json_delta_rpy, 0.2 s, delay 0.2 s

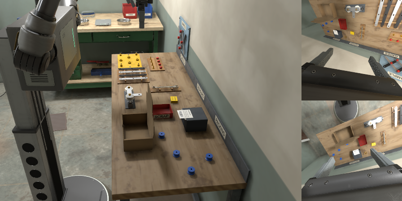R 456 11 1408, 0 0 -100, 0 100 0, 110. L 380 529 1372, 44 -41 -80, 18 91 -37, 110. Base. Camera 485 -1197 1742, 1 86 -52, 100 0 1

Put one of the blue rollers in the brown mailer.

{"left": {"position": {"x": 14.2, "y": -28.6, "z": -26.6}, "rotation": {"roll": -3.6, "pitch": -2.6, "yaw": -5.6}}}
